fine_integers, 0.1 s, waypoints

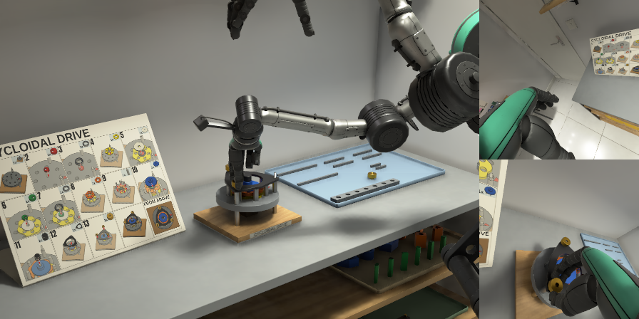R 586 -253 933, 2 0 -100, 2 -100 0, 18, tips 13 30 124, 24 63 125, 6 63 125, -11 42 56, -22 42 51. L 540 188 1366, 0 1 -100, -100 0 0, 96, tips 15 12 123, 21 -106 124, 4 -106 125, -13 -107 122, -28 -104 102. Base. Camera 624 1385 1572, -3 -94 -34, -100 3 0
58569,-25342,93323,31400,343,301,1776,1322,2991,12421,2392,6281,12532,640,6252,12464,-1053,4238,5570,-2219,4221,5073,53988,18815,136564,-22194,22190,63,9600,1511,1203,12308,2107,-10567,12423,399,-10621,12530,-1252,-10690,12154,-2812,-10440,10220,0,0,0

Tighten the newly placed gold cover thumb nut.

58591,-25291,93358,31392,1058,168,273,1375,3204,12361,2372,6199,12478,637,6241,12380,-938,4229,5585,-2213,4114,5130,54018,18802,136580,-22223,22216,7,9600,1511,1202,12308,2107,-10567,12423,399,-10621,12530,-1252,-10690,12154,-2812,-10440,10220,-2,-2,-6
